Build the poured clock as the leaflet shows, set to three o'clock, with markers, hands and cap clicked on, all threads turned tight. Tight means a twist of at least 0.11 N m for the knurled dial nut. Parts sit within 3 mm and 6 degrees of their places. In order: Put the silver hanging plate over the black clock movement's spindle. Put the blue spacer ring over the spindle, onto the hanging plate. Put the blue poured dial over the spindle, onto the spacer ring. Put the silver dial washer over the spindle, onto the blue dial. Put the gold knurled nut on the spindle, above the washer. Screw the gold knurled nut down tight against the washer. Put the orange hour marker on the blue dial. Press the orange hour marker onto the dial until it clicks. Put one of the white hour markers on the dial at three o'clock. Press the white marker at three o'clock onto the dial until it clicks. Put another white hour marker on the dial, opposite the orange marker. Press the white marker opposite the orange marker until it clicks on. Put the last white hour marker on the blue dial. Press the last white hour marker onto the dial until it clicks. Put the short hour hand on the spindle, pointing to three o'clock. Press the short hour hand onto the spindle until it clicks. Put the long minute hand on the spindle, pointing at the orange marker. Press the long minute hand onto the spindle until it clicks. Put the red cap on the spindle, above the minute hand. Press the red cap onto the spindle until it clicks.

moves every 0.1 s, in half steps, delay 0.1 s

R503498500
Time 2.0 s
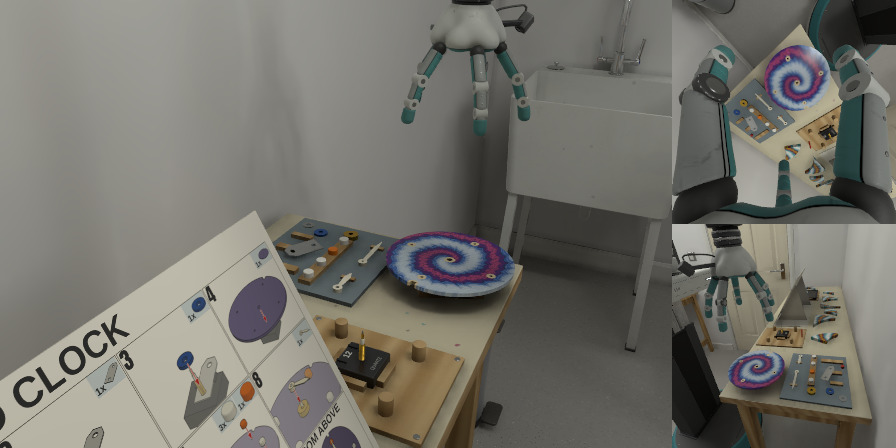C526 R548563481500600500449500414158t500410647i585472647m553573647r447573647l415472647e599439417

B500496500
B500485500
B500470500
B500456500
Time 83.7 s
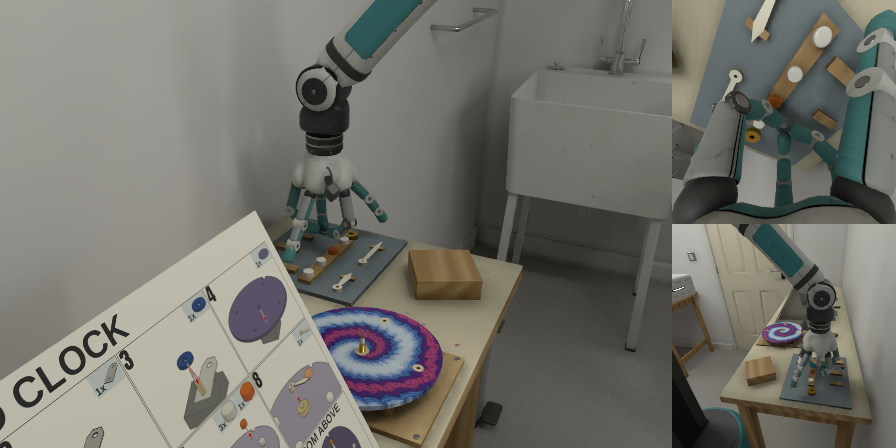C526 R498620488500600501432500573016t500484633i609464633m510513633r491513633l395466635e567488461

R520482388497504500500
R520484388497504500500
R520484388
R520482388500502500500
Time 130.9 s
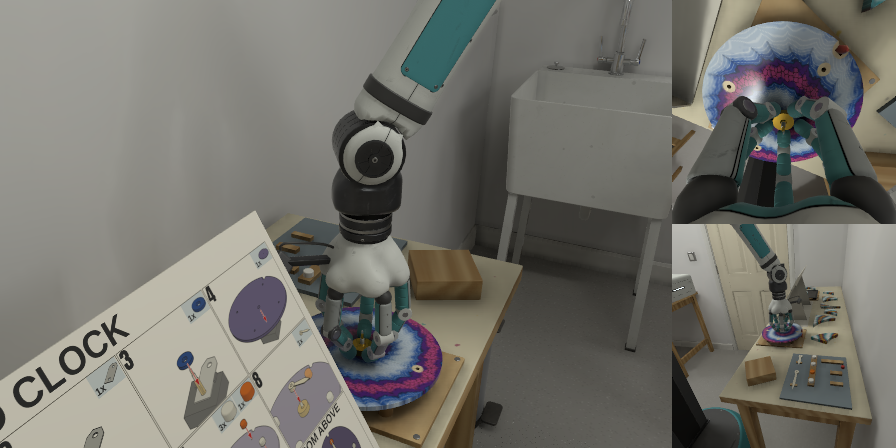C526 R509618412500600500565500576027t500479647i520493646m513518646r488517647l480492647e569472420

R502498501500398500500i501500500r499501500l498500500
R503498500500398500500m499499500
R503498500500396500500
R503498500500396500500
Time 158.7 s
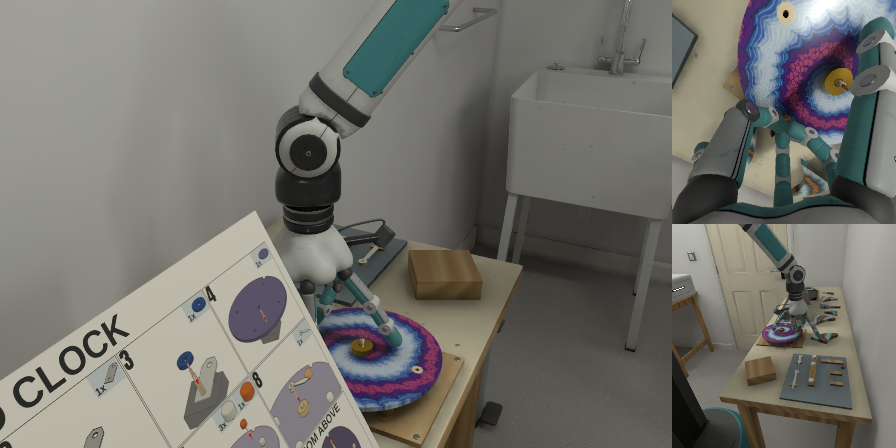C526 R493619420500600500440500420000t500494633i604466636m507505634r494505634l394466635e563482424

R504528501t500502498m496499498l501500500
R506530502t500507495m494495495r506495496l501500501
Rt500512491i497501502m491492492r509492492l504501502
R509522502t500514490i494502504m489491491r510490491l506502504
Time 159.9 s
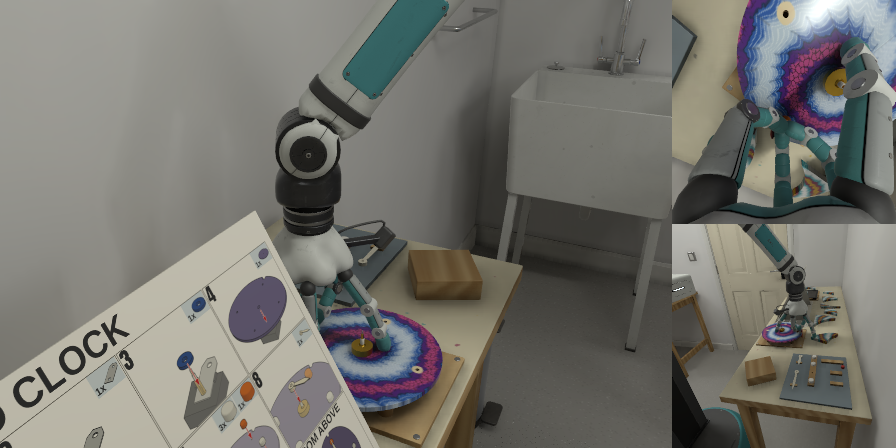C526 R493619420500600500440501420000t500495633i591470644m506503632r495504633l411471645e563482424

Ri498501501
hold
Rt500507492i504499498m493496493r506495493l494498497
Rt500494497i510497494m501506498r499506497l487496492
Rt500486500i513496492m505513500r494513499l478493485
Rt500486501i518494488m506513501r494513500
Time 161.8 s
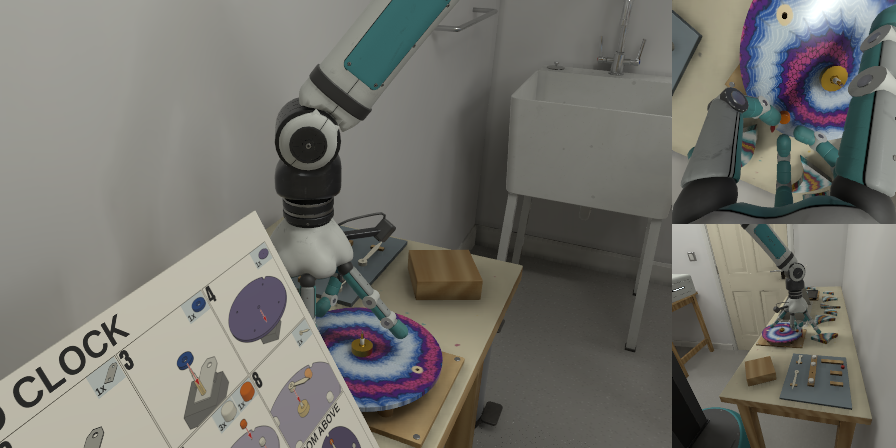C526 R493617420500600501440501420024t500480632i612464630m512516632r488516633l388464630e564481424

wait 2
R505486516t500501500r501499500
R510478537
R513484567499502502500
R515496591
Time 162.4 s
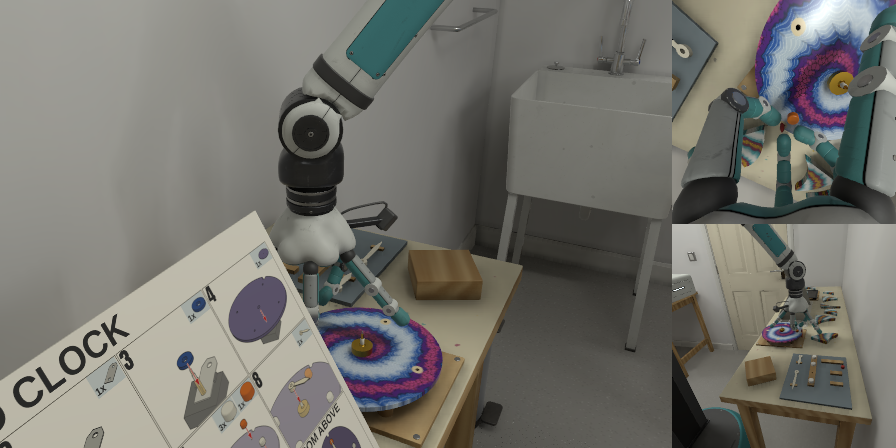C526 R494614426500600500440500420022t500481632i612464630m512516632r489515633l388464630e565478426

R521506607500502500500
R522508613
R524508617500502500500
R524508617500504500500
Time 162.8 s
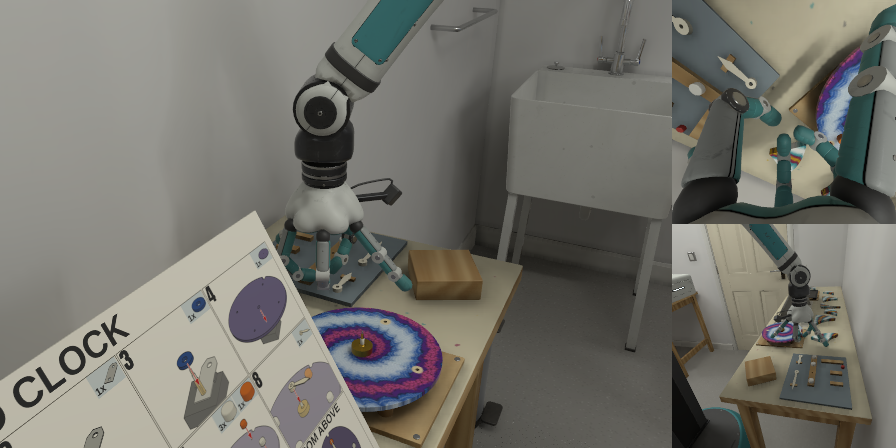C526 R498616449500600500439500421022t500481632i612464630m512516632r489515633l388464630e566477438

R524508617
R522508615503502500500
R520506611503502500500
R519506603500502500500
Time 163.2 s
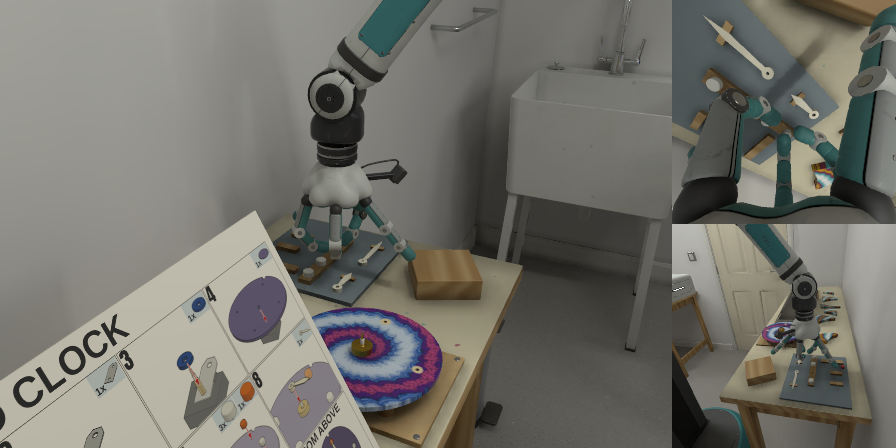C526 R502618475500600500438500422022t500481632i612464630m512516632r489515633l388464630e568479452

R518508587500502500500
R514510572
R511514550502502501500
R509518529
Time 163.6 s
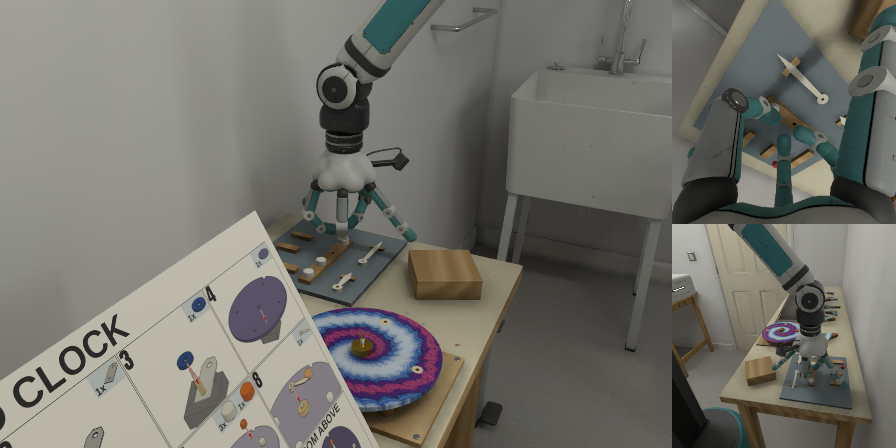C526 R505620493500600500437500423022t500481632i612464630m512516632r489515633l388464630e570484462

R503510512
hold
R503498500
hold
hold
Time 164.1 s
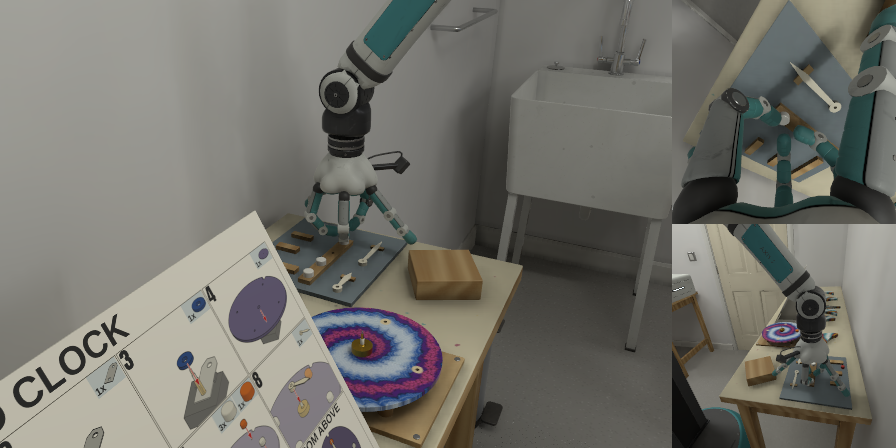C526 R506623495500600500436500423022t500481632i612464630m512516632r489515633l388464630e570486465

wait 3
R502510501
R502520501
R502522501
R502516501
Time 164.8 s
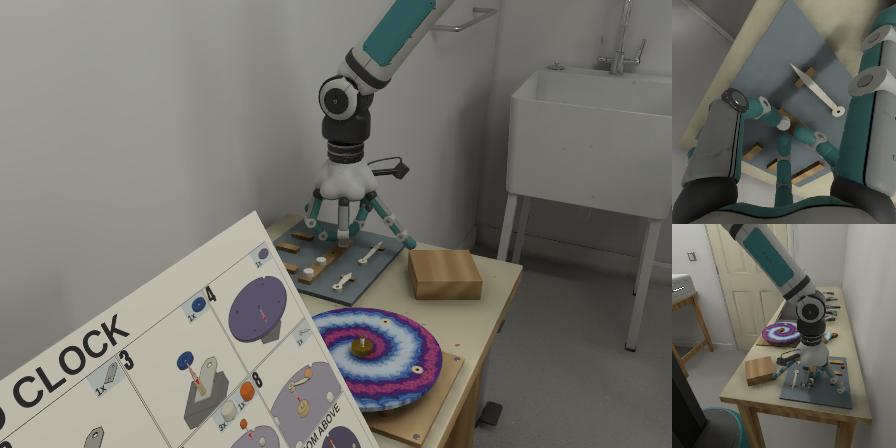C526 R506626495500600500436500423022t500481632i612464630m512516632r489515633l388464630e569488465

hold
hold
hold
Rt500503500i501500499m498498500r502497500
Rt500505500m497496500r503496500
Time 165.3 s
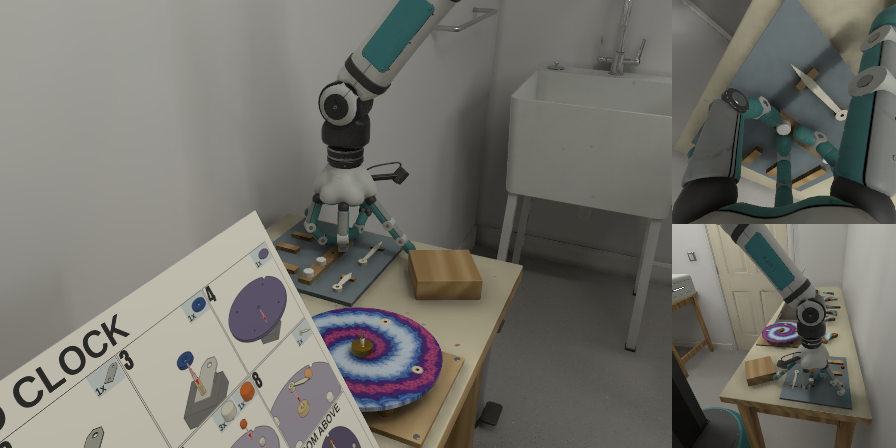C526 R506627495500600500436500423022t500481632i612464630m512516632r489515633l388464630e568490465

Rr503496500
Rt500505500m497496500r503496500
Rt500499500m497496500r500501500
Rt500501499m500499499r501499499
Ri500500499l501500501
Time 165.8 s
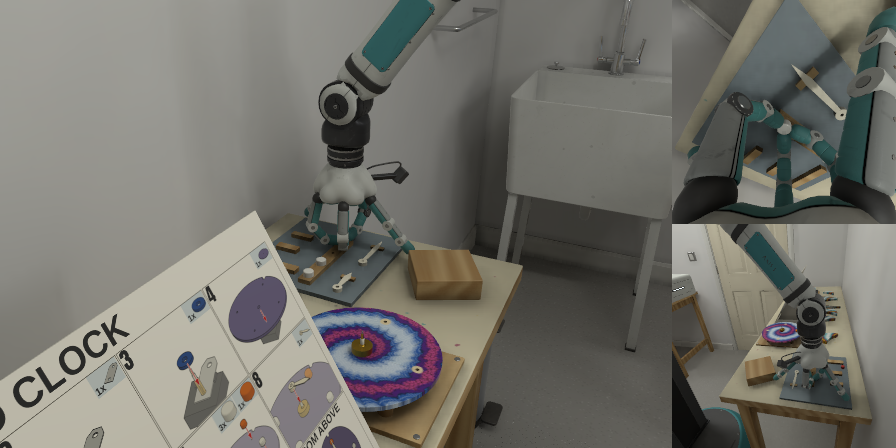C526 R506627495500600500436500423013t500486633i610464631m509512633r492512633l388464630e568489465

R502500501i499500500l502500502
hold
Ri501500499r500499499l502501502
hold
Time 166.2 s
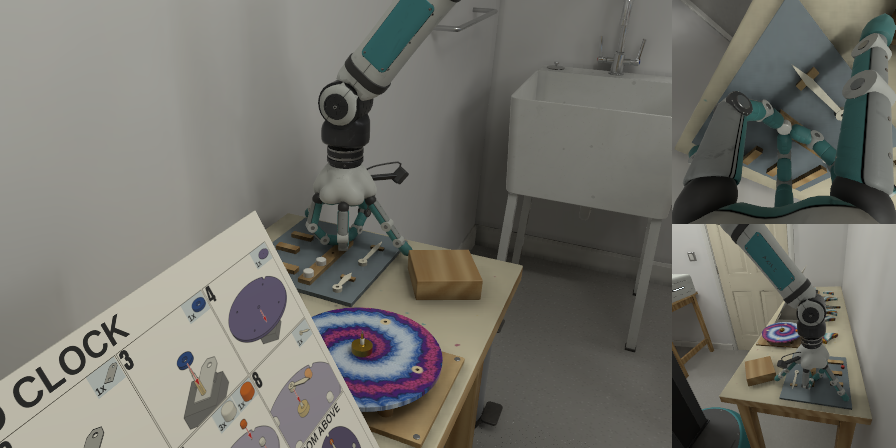C526 R506627496500600500436500423014t500485632i606465635m509512632r492512632l389464631e568490465

R503498500
R503494500
R503490500
R502486501
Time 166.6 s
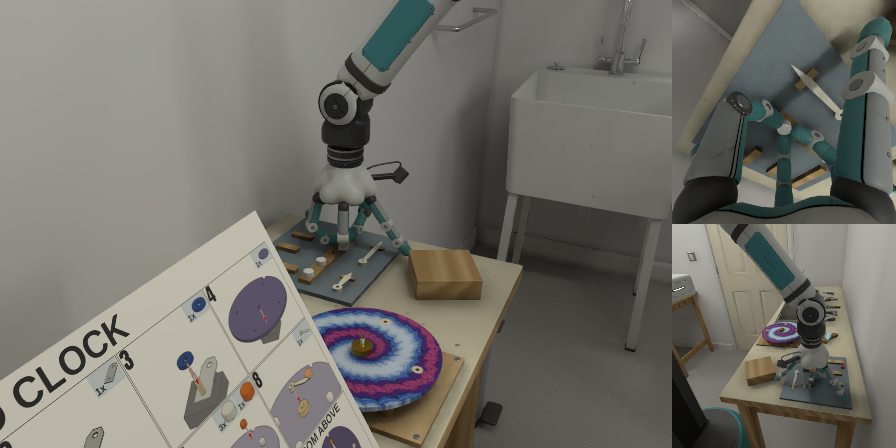C526 R506627495500600500436500423014t500485633i606466636m509512632r491512632l390465632e568489465

R502484501
R502484501
R504476498500502500500
R505462494500504500500
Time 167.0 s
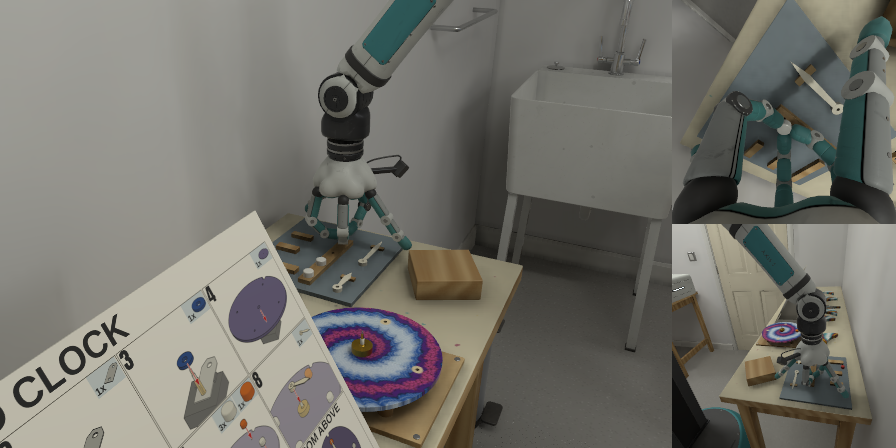C526 R506624495500600500436500423014t500485633i606466636m509512632r491512632l391465632e569487465

R508458476500512500500
R512470449500528500500
R514482426500542500500
R518492414500548500500
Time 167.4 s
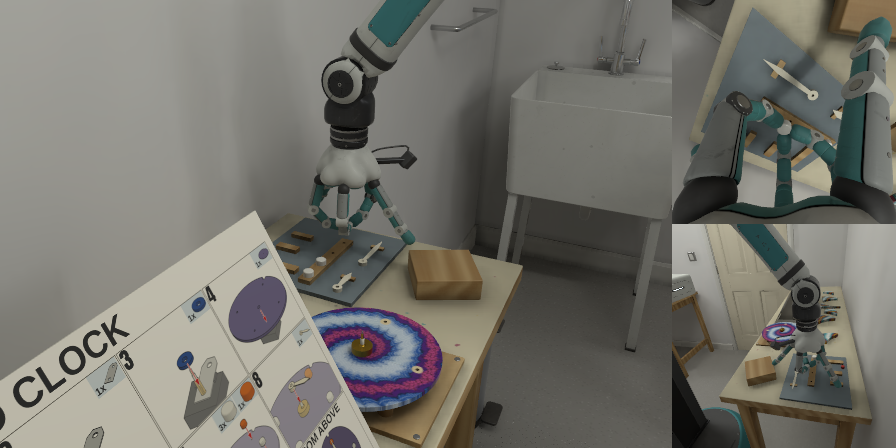C526 R507617487500600501425500434014t500485633i606466636m509512632r491512632l391465632e571480461

R520496408500550500500
R521498407498552499500
R520496408497552500500
R517496409499552502500
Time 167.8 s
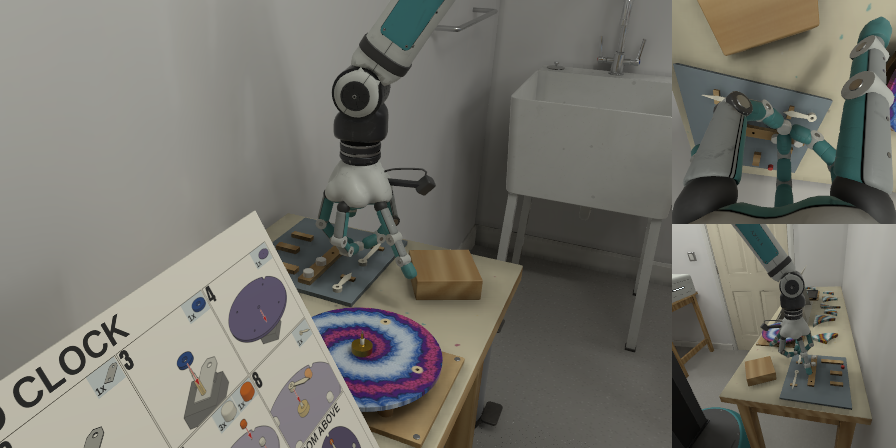C526 R511616467500600501405500467014t500485633i606466636m509512632r491512632l391465632e571474451

R519498407500554500500m499500500r500498500l501500501
R521498407498554499500
R521496411498550499500
R519496417499546502500
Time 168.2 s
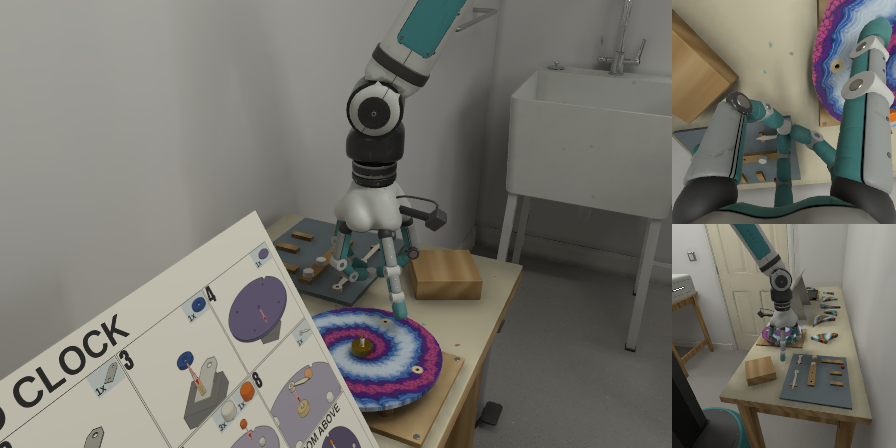C526 R515616446500600500400500507014t500485633i606466636m509513632r491512633l391465633e572469440

R516500427499542502500
R513502438500536500500
R510506453498528499500
R510512470498518499500
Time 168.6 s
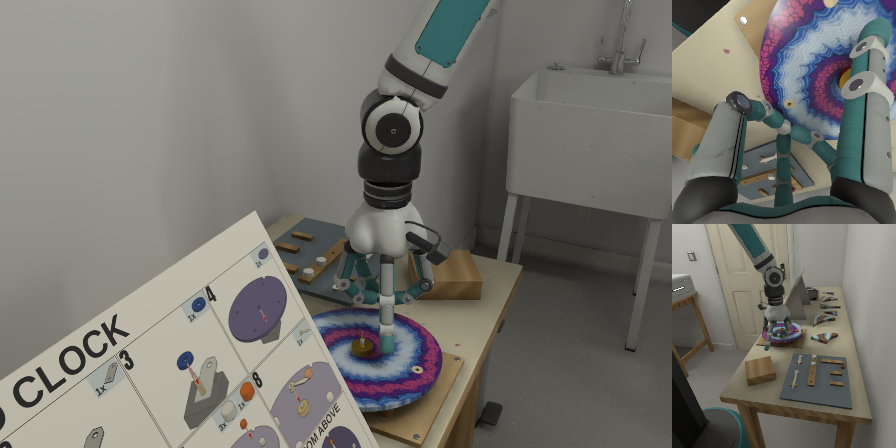C526 R517617431500600501407500536014t500485633i606466636m509513632r491512633l391465633e572468431

R507512488499508502500
R504506495499502502500
hold
hold
